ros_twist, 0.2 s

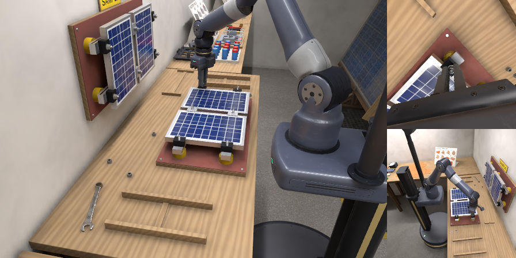R 471 -329 96, 1 0 -100, -46 -89 -1, 12. Base. Camera 258 873 604, 17 -84 -52, -98 -21 1

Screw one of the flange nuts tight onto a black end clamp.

twist: {linear: {x: 0.000, y: 0.000, z: -0.005}, angular: {x: 0.00, y: 0.00, z: 1.08}}
gripper: {position: 0.027}
cmd_vel: {linear: {x: 0.000, y: 0.000}, angular: {z: 0.00}}
